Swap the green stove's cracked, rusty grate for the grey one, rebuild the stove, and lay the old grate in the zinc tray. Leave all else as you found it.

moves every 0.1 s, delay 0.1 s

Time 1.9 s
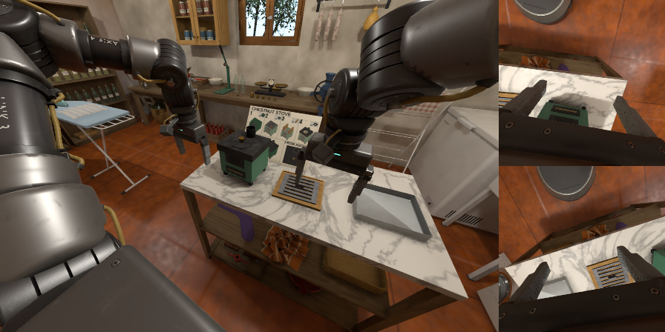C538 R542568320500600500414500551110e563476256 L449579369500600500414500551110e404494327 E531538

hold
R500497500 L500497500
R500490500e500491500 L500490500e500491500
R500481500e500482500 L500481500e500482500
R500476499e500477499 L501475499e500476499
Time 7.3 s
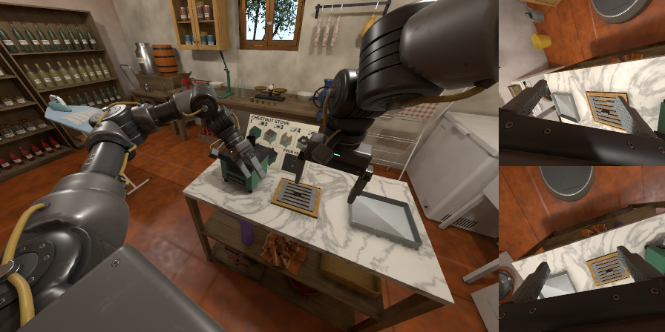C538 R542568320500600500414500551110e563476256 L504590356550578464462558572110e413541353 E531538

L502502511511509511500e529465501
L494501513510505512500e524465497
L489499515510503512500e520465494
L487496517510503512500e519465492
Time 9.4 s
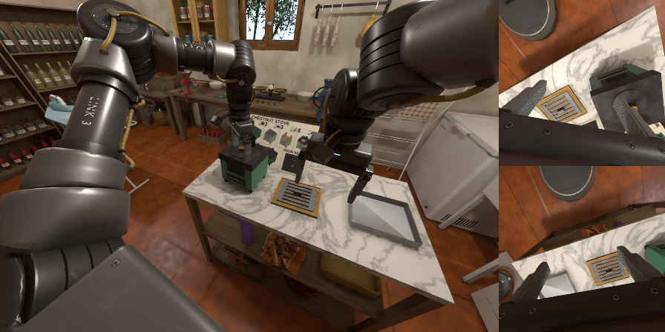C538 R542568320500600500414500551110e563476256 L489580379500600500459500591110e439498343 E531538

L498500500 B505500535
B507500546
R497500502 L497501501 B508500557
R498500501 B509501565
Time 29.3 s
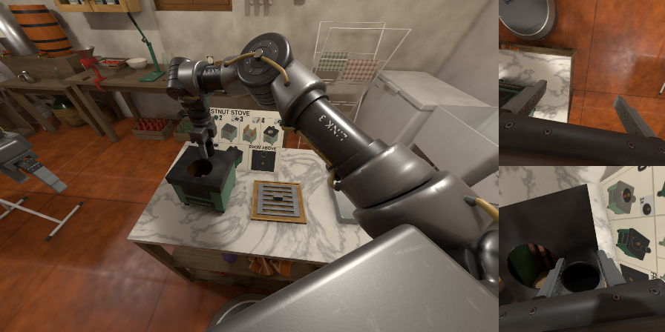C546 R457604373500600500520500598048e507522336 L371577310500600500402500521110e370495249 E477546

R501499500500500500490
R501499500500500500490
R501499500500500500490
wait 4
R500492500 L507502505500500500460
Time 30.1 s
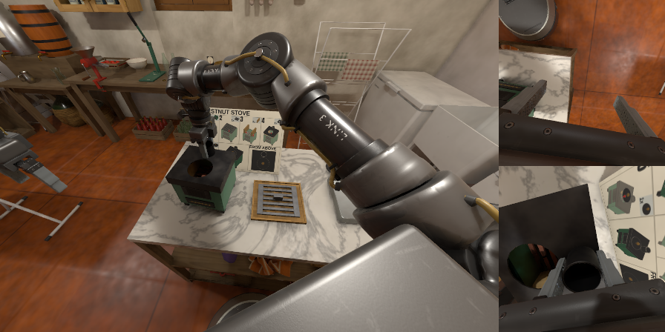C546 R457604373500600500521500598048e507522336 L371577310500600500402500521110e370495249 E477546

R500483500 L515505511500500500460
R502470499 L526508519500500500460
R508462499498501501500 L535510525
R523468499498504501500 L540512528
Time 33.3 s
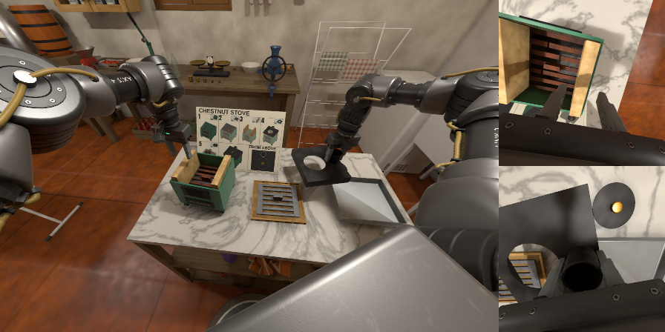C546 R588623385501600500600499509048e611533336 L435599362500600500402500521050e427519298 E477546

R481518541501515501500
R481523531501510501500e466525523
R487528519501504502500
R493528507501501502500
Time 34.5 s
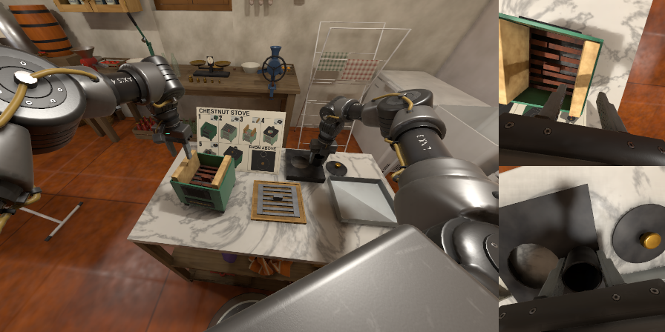C546 R582644401500600500599500490048e595548347 L435599362500600500402500521050e428519298 E477546

hold
L498499499
hold
hold
hold
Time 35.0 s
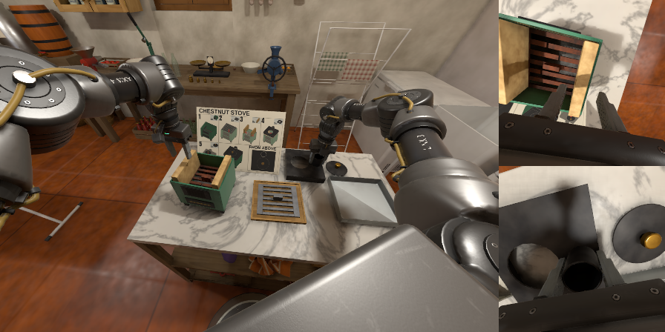C546 R582644401500600500599500490048e595548347 L435599362500600500402500521050e427519298 E477546

hold
L500507499
L500514499
L500520499
L500521500
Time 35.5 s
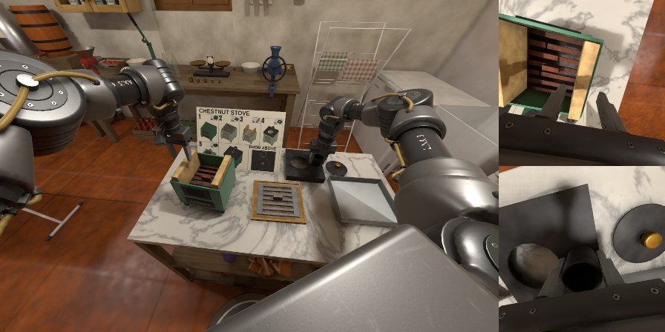C546 R581644401500600500599500490048e595548347 L435602362500600500402500521050e427521298 E477546

L500519500
L500514500
L500507499
L500502499
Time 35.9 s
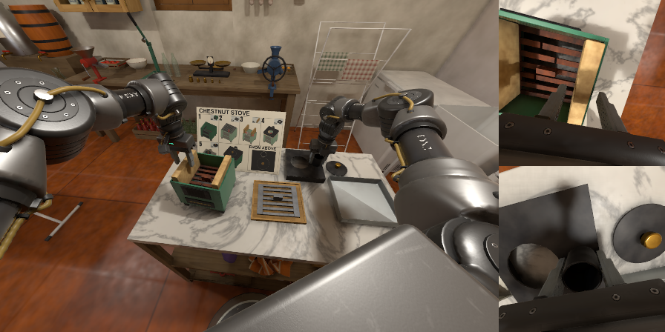C546 R581644401500600500599500490048e595548347 L435610362500600500402500521050e426526299 E477546

hold
R500502500500500500528 L500500499500500500460
L499499499500500500460
L499500500500500500460
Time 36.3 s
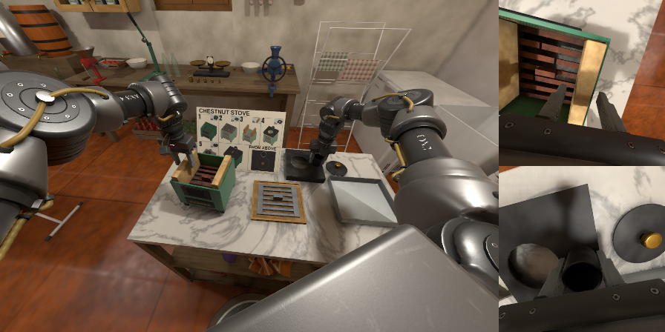C546 R582645402500600500599500490053e595548347 L435611362500600500402500521050e426526300 E477546

L500500500500500500460
R500500499 L501500500500500500466
hold
hold
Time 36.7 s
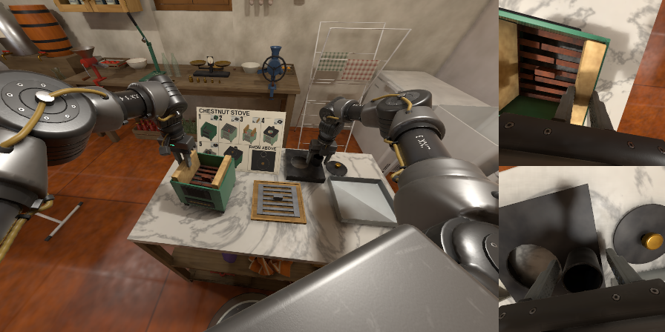C546 R582645401500600500599500490076e594548347 L435611362500600500402500521024e426526299 E477546

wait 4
L501499500
hold
hold
L500499500
hold
R500494500 L500494500
R500484500 L500485500
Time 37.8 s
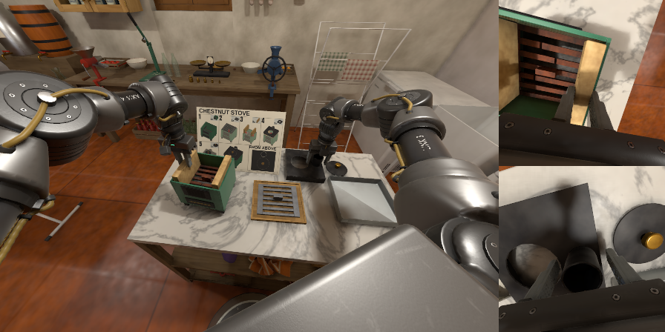C546 R582645401500600500599500490076e595548347 L435611362500600500402500521024e426526300 E477546

R499469500 L500475500
R499454498 L500469499
R493447495500500500474 L500465498
R482447491 L499465498
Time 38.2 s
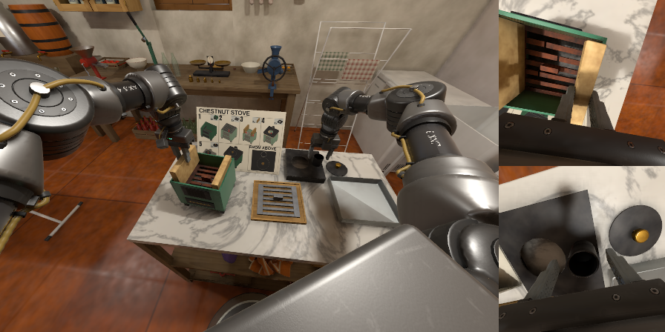C546 R581634401500600500599500490076e597542345 L436603362500600500402500521024e428522298 E477546

R470452487499501500500 L499468496500503500500
R460460484499502500500e493471498 L498473490500509500500
R454469481e489472499 L497478484500514500500
R449474478500501500500e484473501 L496484479500517499500
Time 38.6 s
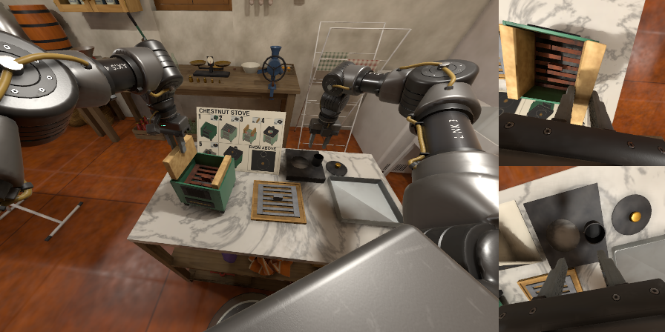C546 R568613396500600500599500488050e596527343 L435590359500600500404500529024e426511294 E477546

R448478476e482478502 L497488477500519499500
R447482477499502500500e478483504 L497491477500519500500e478478485
R447486478e474484505 L498493478500519500500e481480485
R447489478e470482505 L498495478500519500500e482483486
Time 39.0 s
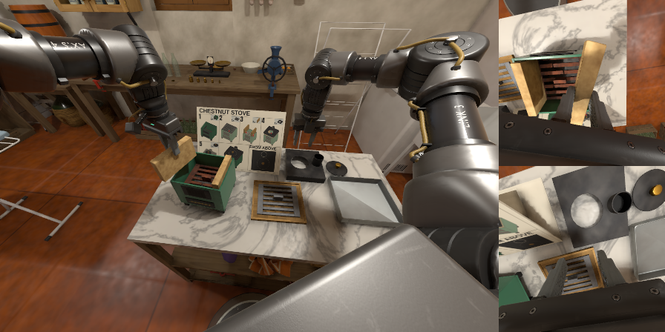C546 R550605388500600500599500487050e590521345 L434586352500600500414500551024e419504290 E478546

R446491477500501500500e469485505 L497496478500519500500e483486487
R446492476500502500500e468491506 L496496478500519500500e485487487
R445493476500502501500e465494506 L497497478500519500500e486488487
R446494477e462493505 L498498478499519500500e486489487
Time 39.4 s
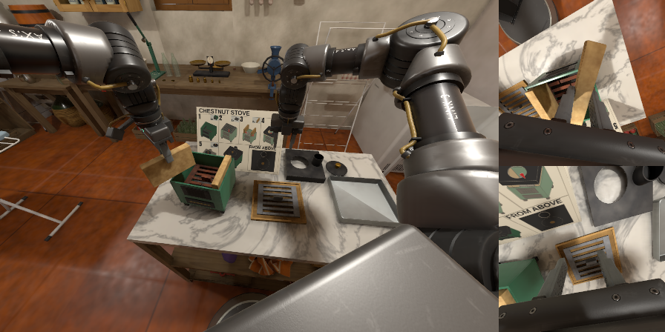C546 R524600377501600500599499484050e573514347 L433585342500600501434499575024e410497283 E477546

R446496477499501501500e457488501 L498499478499519500500e486490488
R446497477499502500500e454489500 L498500478500519500500e487490488
R446497477e455494499 L496502478500518500500e487492488
R445498477500501501500e454499498 L496502477500519500500e488493488
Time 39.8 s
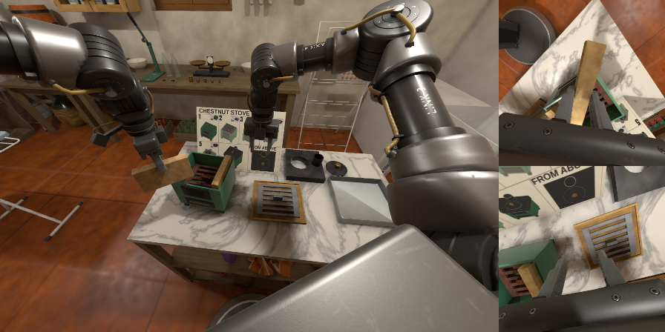C546 R502599367501600500598499482050e554510347 L432586333500600500457500590024e404494278 E477546

R446499477500501501500 L497504478500519500500e489494489
R448500477500501500500 L498506478500519500500e489495491
R455500480500501500500 L498508478500519500500e490497492
R466501485 L497511478500519500500e490499494
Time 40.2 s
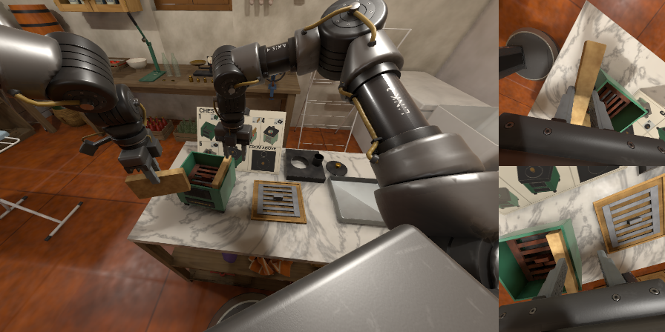C546 R480599357501600500598499481050e535511344 L431589324500600501484499599024e399492274 E477546

R479501491500501501500 L498520480499517500500e491505499
L499532482499515500500
L500544487500511500500e485532515
L500550494
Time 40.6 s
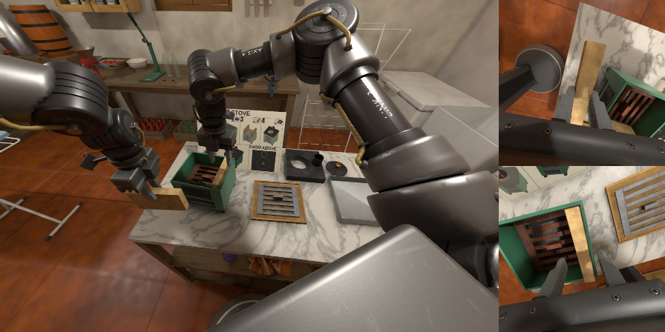C546 R472599354500600500598500479050e531511344 L430598317500600500505500600024e396495275 E478546

R500500500 L500554498
L500556499499500500500e493551522
L500550499
L501543499
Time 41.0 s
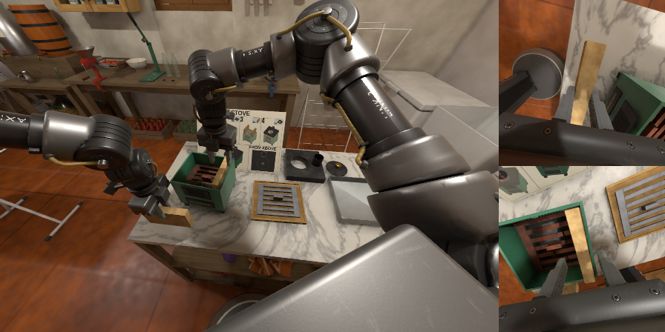C546 R472599354500600500598500479050e531511343 L430621315500600500510500599024e392513283 E477546

L501530500
L501518499
L500508499
hold
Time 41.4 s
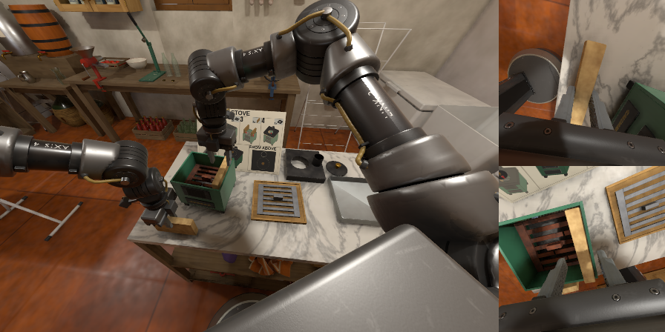C546 R472599354500600500598500479050e531511343 L430635315500600500510500599024e391526287 E477546

hold
hold
R500507500
R500514499
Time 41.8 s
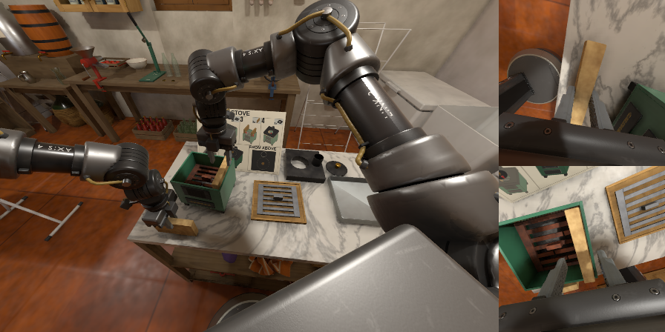C546 R472599354500600500598500479050e531511343 L430636315500600500510500599024e391527288 E477546

R500520499
R501522499
R501520500
R501515500
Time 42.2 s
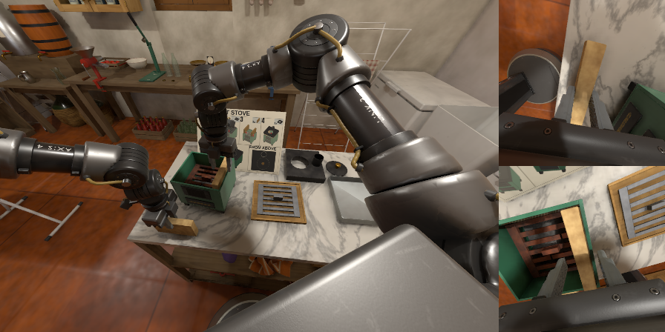C546 R472609354500600499598500479050e530518345 L430636315500600500510500599024e391527288 E477546

R500507499
R500502499
hold
R500500499500500500460 L501500500500500500526
R501500499500500500460
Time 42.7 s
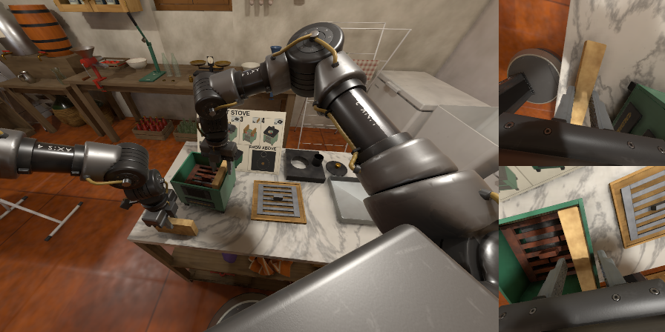C546 R472611354500600500598500479050e530519346 L430636315500600500510500599024e391527288 E477546

R501500500500500500460
R500499501500500500460
R500499500500500500467
L499500499
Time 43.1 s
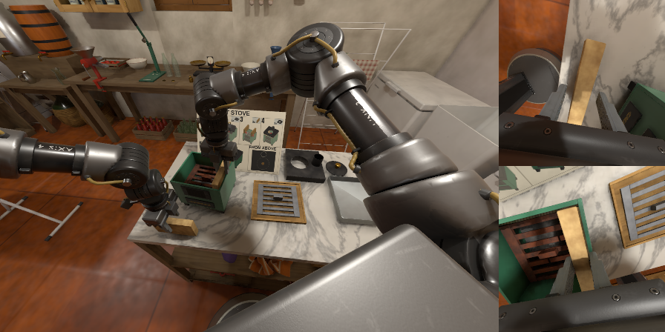C546 R472611354500600500598500479024e529519346 L430636315500600500510500599050e391527288 E477546

hold
hold
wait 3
R500490500
R500481500
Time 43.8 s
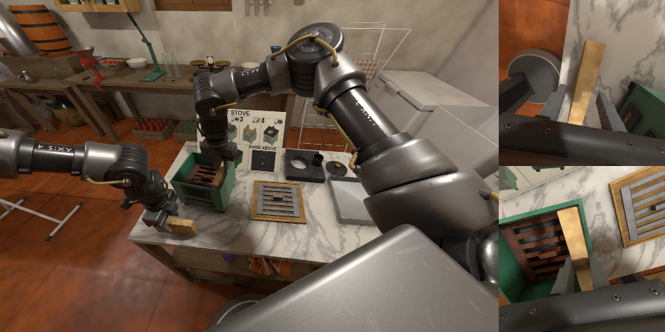C546 R472611354500600499598500479024e530519346 L430636315500600500510500599050e391527288 E477546

R500472500
R500467499
R500465499
R500467498501501500500
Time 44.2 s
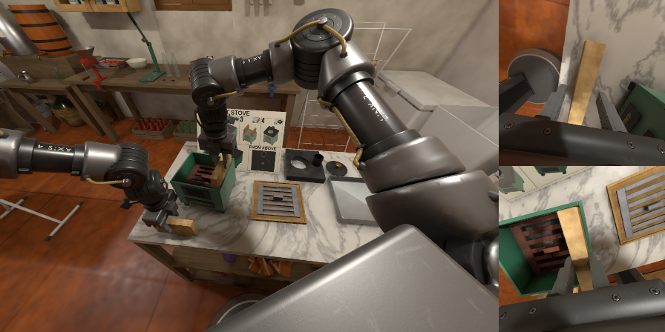C546 R472600354500600499598500480024e531511343 L430636315500600500510500599050e391527288 E477546

R502471494501506500500e503477490
R504475488500511500500e505476489
R506481482500515500500e508482492
R507488480500518500500e509490497
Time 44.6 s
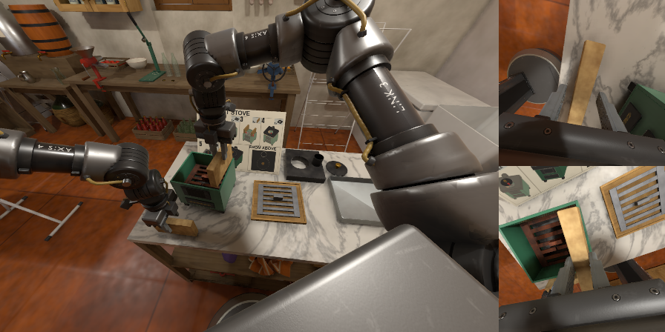C546 R473589351500600500595500469024e534503340 L430636315500600500510500599050e391527288 E477546

R508492479500519500500e509491498
R508495479500519500500e508489496 L500498500
R508497479500519500500e507492497 L500491500
R507498479499518500500e507497499 L500481500
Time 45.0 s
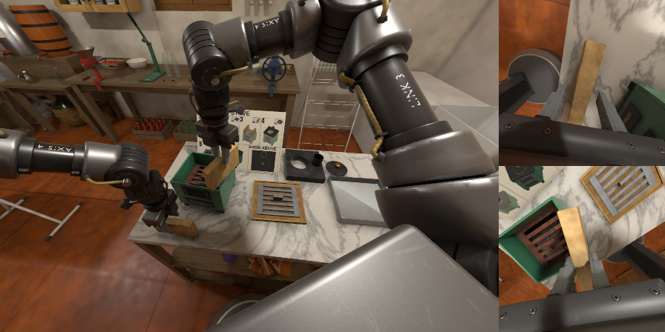C546 R476587343500600501585501447024e536500339 L430636315500600500510500599050e391527288 E477546

R507499479499518500500e506500501 L500467499
R508500479500519500500e505501502 L501456500500500500490
R508502479500519500500e504502502 L503450504
R508503479500519500500e503503502 L506451509500501500500
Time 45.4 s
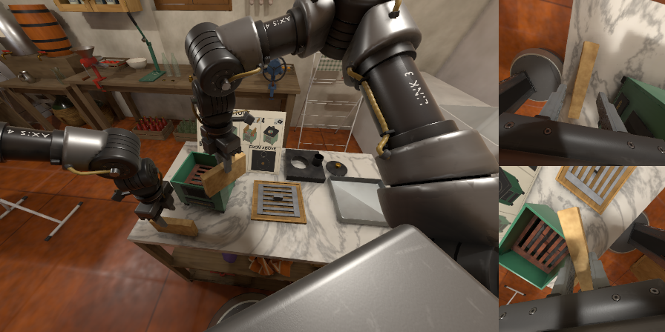C546 R480588334500600501565501424024e539500340 L430621315500600500510500599050e391514283 E477546

R508504479499518500500e502503502 L513460521500502500500
R507506479499518500500e501503502 L520471533500503500500
R507509480500519500500 L525482542500503500500
R508511480500519500500 L527491545500503500500
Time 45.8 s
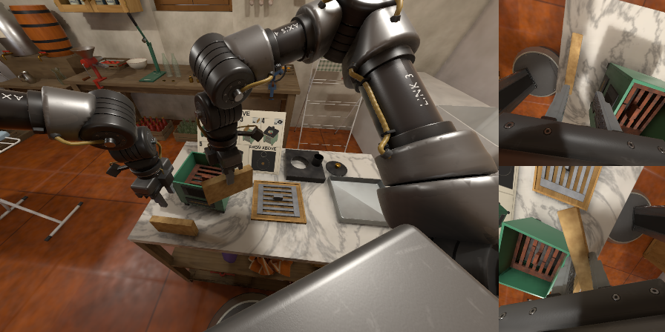C546 R483590325500600500542500409024e540502341 L436606326500600500513500599040e401507285 E477546

R508513480500518500500 L528498546500503500500
R507515479499518500500 L527502545500503500500e550513521
R507520478499519500500 L526505544500503500500
R508527479500519500500 L525506542501503500500e548525518
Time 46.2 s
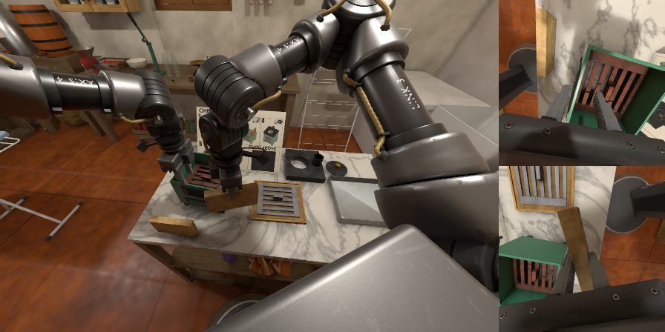C546 R486597317499600500516500401024e537507343 L447605345500600499517501598040e421512294 E477546

R507537481500517500500 L520507533501503500500e539525514
R506545484500515500500 L513506523e530519509
R503550489499510499500 L505503512e516510504
R501552493
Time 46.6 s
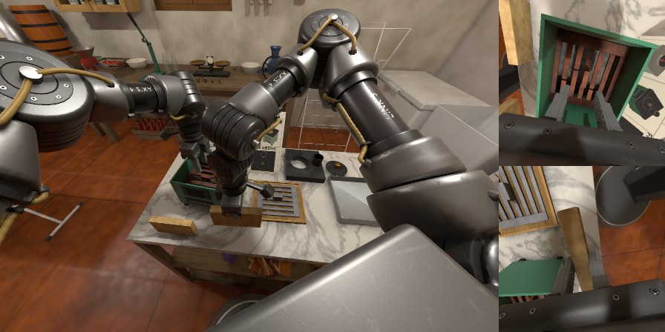C546 R489614310499600501492501400024e529521346 L454607357500600499521501598040e434520298 E477546

R500547497500501500500
R501539499e492534504
R501526500e494523501
R501515500e498514501
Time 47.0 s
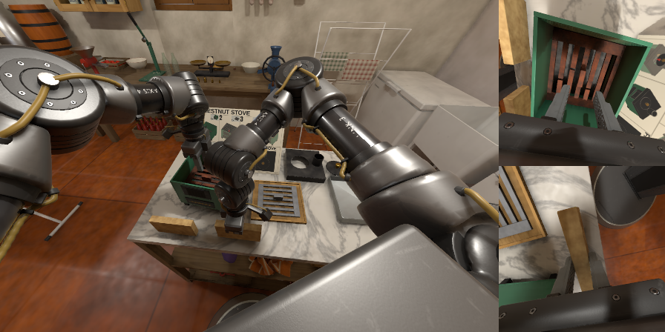C546 R489632309499600500490500401024e526534348 L454607358500600500520500598040e434520298 E478546

R500505500e499505500 L500500499
R500500499e500500500
Re499499499
hold
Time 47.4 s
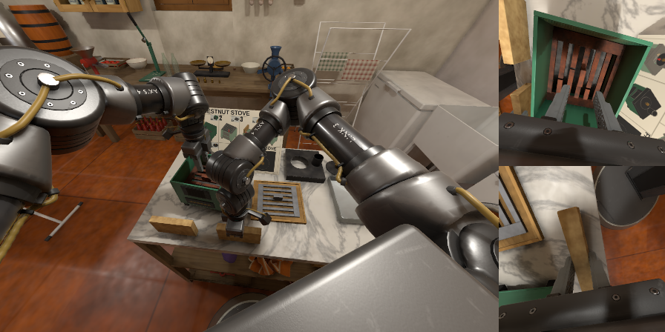C546 R489637309499600500490500400024e525538349 L454607358500600500520500598040e434520299 E477546

hold
L500507499
L500516499e497514504
L499525499e497521506
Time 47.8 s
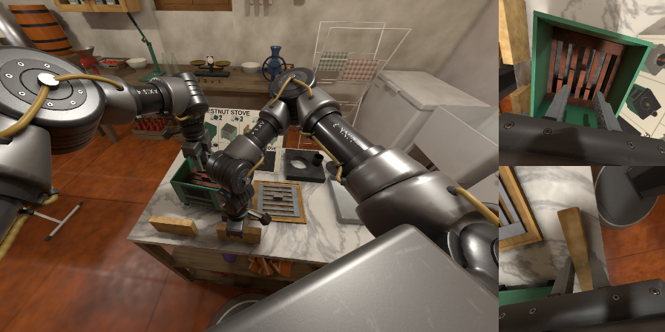C546 R489636309499600500490500400024e525538348 L454608358500600500520500598040e434521299 E477546

L499530500e498524506
L500531500e498524505
L501528499e500526505
L501522499
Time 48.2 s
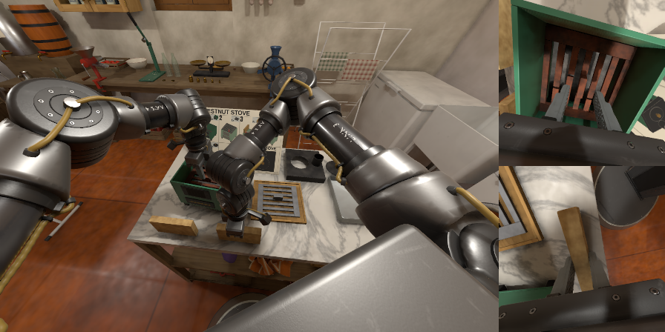C546 R489636309499600500490500400024e525538348 L454620358501600500520500598040e433530301 E477546

L500516499
hold
L500502500
hold
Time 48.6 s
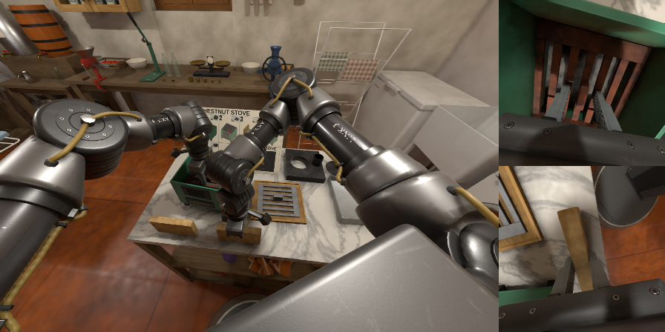C546 R489636309499600500490500400024e525538348 L454627358500600500520500598040e432536302 E477546

R500500500500500500526 L500500500500500501460
hold
L500500499500500500500
hold
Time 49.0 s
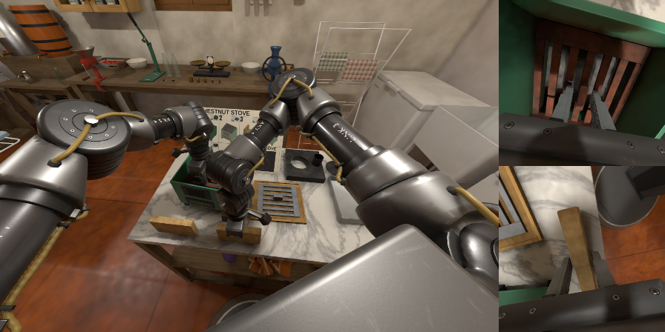C546 R489637309499600500490500400041e525538349 L454627358500600500521500598021e433536302 E477546

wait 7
L499500499
hold
hold
R500490499
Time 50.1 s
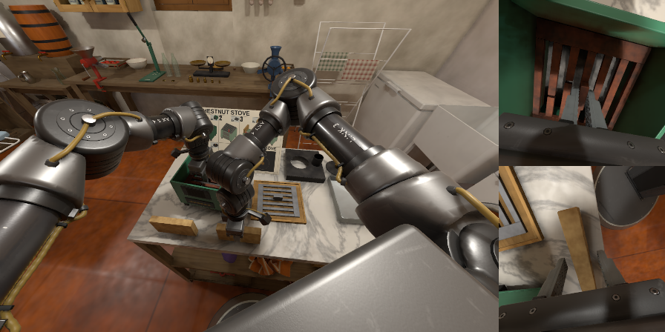C546 R489637309499600500490500400050e525538349 L454627358500600500521500598012e432536302 E477546

R501480501500500500490
R510474510
R520474520
R530483530 L500500500
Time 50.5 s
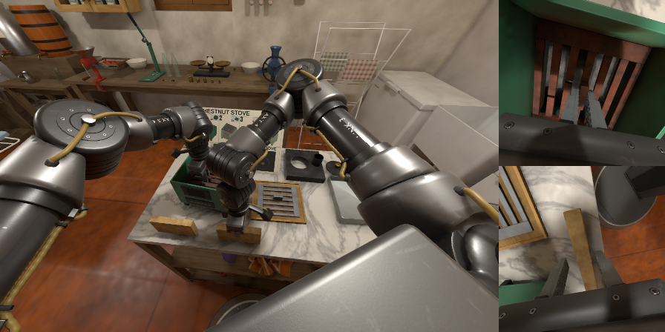C546 R491630311499600500490500400040e529532349 L454627358500600500521500598012e433536302 E477546

R537496536500499499500e556493509
R540505539e558502507
R539509539500499500500e556507503
R538512538500499500500
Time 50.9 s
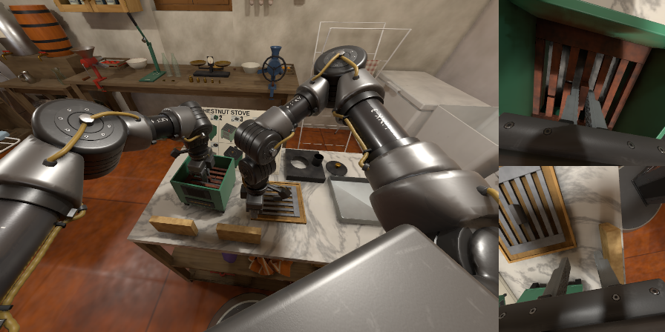C546 R506627327500600500491500400040e556530353 L453627358500600500521500598012e432536302 E477546

R538513539500499500500
R537514537
R535513535501499499500
R528511527
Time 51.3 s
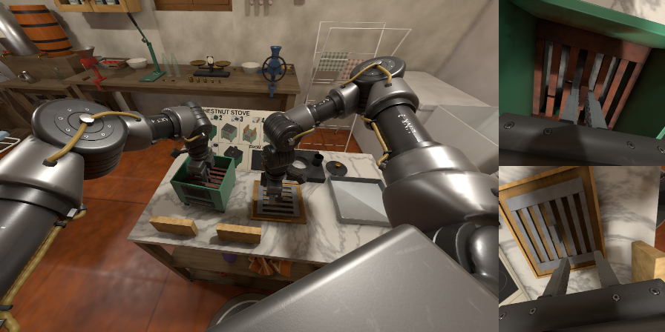C546 R522632343500600500493499400040e577535352 L453627358500600500521500598012e432536302 E477546

R519508519500499500500
R509505510e509500498
R503501504e502498499
Re499498500
